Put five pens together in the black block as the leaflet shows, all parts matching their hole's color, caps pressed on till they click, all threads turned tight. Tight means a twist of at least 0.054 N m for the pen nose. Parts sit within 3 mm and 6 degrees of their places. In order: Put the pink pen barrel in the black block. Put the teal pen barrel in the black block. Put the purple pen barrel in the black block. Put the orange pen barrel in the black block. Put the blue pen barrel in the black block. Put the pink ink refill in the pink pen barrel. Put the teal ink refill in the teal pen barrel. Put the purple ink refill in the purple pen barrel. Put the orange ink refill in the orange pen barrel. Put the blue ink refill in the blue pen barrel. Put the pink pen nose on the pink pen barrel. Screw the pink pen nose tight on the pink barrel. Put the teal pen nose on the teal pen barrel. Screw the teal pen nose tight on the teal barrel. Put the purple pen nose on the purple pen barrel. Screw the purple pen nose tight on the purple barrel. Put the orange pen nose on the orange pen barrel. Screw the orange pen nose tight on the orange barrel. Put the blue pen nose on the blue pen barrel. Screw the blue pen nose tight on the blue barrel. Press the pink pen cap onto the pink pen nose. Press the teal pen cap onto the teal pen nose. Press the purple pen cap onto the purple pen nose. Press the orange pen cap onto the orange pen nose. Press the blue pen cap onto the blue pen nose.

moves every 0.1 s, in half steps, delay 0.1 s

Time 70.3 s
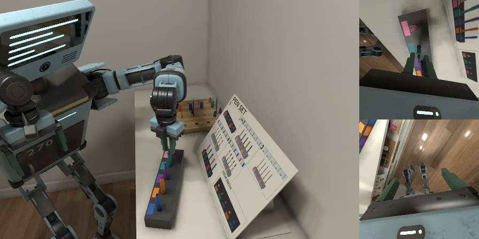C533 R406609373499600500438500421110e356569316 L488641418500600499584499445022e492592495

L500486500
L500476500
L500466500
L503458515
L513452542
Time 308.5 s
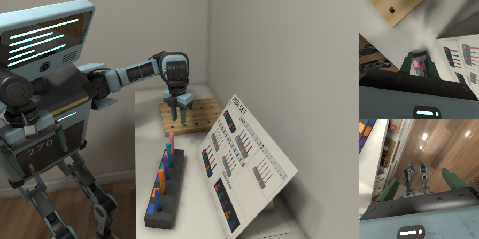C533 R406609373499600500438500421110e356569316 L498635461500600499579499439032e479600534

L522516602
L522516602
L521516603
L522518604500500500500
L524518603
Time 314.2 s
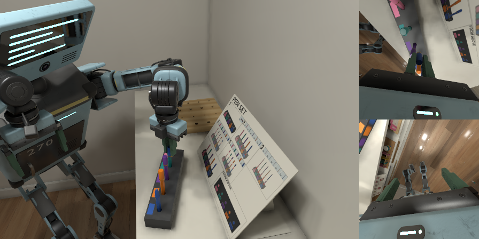C533 R406609373499600500438500421110e356569316 L488628396500600500579500439016e490588469

L470482399
L470486401
L476502424
L486520449
L496522476
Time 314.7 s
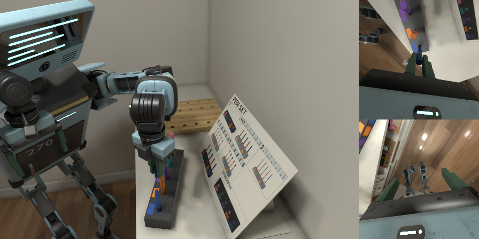C533 R406609372499600500438500421110e356569316 L481626371500600500579500439016e481587446

L498514494
L500508500
hold
hold
hold
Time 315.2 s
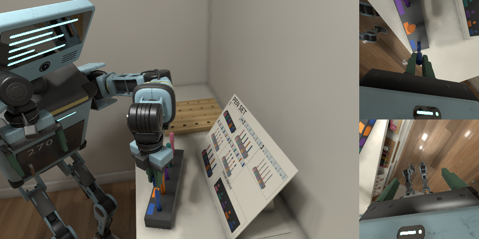C533 R406609373499600500438500421110e356569316 L480629369500600499579499439016e481588446

L500510500
L498524501
L500534500
L500536500
L500532500
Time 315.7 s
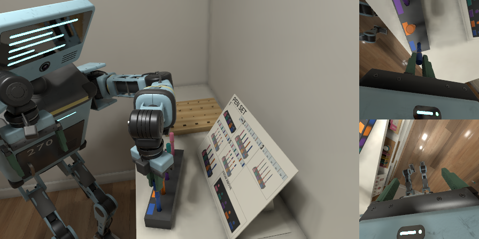C533 R406609373499600500438500421110e356569316 L480635369500600499579499439016e482592446

L500526500
L500518500
L500516500
L500514500
L500518500
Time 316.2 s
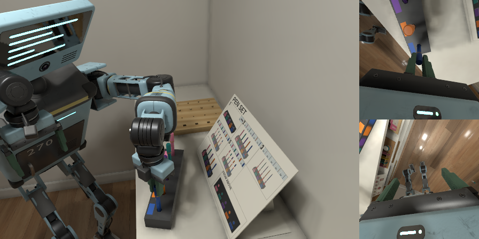C533 R406609373499600500438500421110e356569316 L480639369501600499579499439016e483594447

L500518500
hold
L500512500
L500508500
L502504499
L502500499
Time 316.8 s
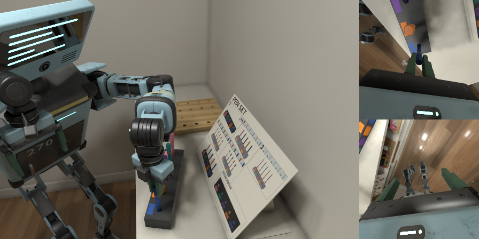C533 R406609373499600500438500421110e356569316 L480639369501600499579499439016e482594446

L500500500
hold
hold
L500500500500500500516
hold
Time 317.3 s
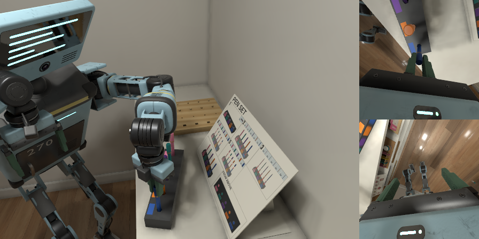C533 R406609373499600500438500421110e356569316 L480639369500600499579499439018e482594446

hold
hold
L500498500
L500490500
L500480500
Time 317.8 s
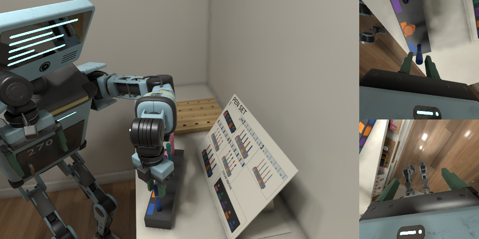C533 R406609373499600500438500421110e356569316 L480638369500600499579499439032e482593446

L500468500
L500456500
L500434503
L496418508e488452501
L484418526
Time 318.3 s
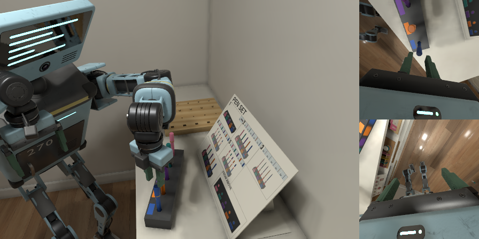C533 R406609372499600500438500421110e356569316 L480623370500600499579499439032e480585446

L473430546e505450538
L466446560e511454554
L463462565e514468558
L469478553e512482545
L481486535
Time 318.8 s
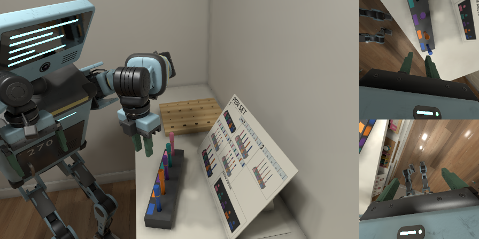C533 R406609373499600500438500421110e356569316 L471610385501600499579498439032e483575459

L490494517
L496498505
hold
hold
hold
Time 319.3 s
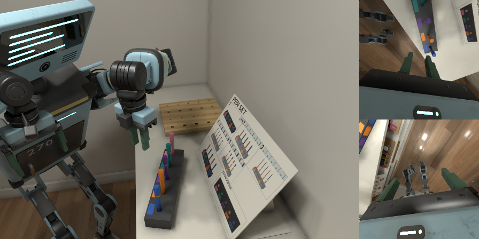C533 R406609373499600500438500421110e356569316 L470609387501600499579499439032e483575460

hold
hold
hold
hold
hold
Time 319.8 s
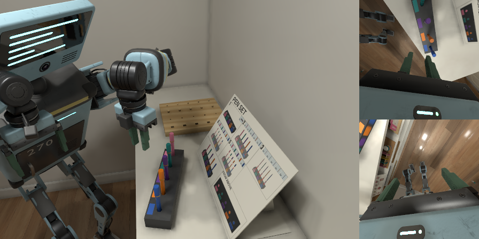C533 R406609373499600500438500421110e356569316 L470609387500600499579499439032e483575460

done
